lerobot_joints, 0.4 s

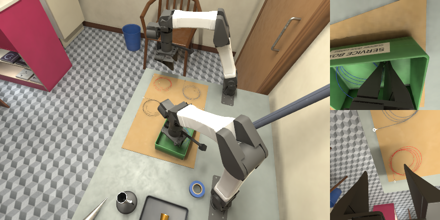R joints 1 29 69 85 91 2, 399 -296 117, -6 -1 -100, 2 100 -1, 75. L joints 39 10 116 51 89 11, 265 121 19, 4 -5 -100, 47 88 -3, 7. Camera 279 453 766, 11 -55 -82, -96 -26 5
{"right_j1.pos": 0.8, "right_j2.pos": 28.7, "right_j3.pos": 69.4, "right_j4.pos": 85.4, "right_j5.pos": 90.5, "right_j6.pos": 2.0, "right_grip.pos": 100, "left_j1.pos": 38.8, "left_j2.pos": 10.1, "left_j3.pos": 115.8, "left_j4.pos": 50.5, "left_j5.pos": 89.2, "left_j6.pos": 10.9, "left_grip.pos": 10}

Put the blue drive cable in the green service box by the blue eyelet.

{"right_j1.pos": 0.8, "right_j2.pos": 28.7, "right_j3.pos": 69.4, "right_j4.pos": 85.4, "right_j5.pos": 90.5, "right_j6.pos": 2.0, "right_grip.pos": 100, "left_j1.pos": 38.8, "left_j2.pos": 10.4, "left_j3.pos": 115.8, "left_j4.pos": 50.5, "left_j5.pos": 89.2, "left_j6.pos": 11.0, "left_grip.pos": 26}
